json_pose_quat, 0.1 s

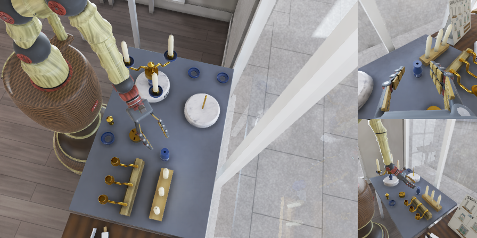R 578 -74 128, 70 -40 -59, -50 -87 0, 77. Camera 762 -411 1247, -11 38 -92, 92 39 5
{"arm": {"position": [0.578, -0.074, 0.128], "rotation": [0.116, 0.862, -0.229, 0.437], "gripper": 0.077}}

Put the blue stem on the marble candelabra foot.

{"arm": {"position": [0.581, -0.075, 0.123], "rotation": [0.115, 0.862, -0.227, 0.437]}}
